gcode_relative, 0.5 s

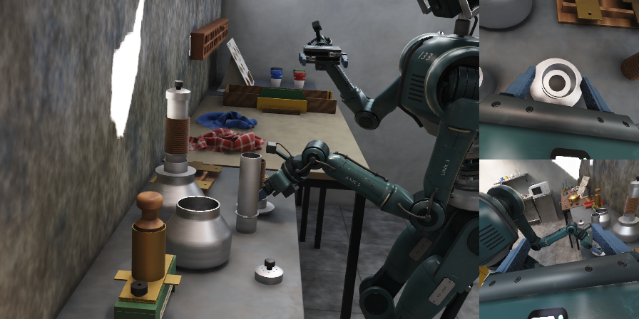R 361 -157 1192, -9 99 -13, 100 8 -2, 110. L 515 130 856, 69 -20 -70, -28 -96 0, 80. Base. Camera 424 1609 1393, 9 -96 -28, -99 -11 6

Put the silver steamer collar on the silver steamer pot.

T2 G91 G1 X0.0 Y0.0 Z0.0 A0.0 B0.0 C0.0 S47.0
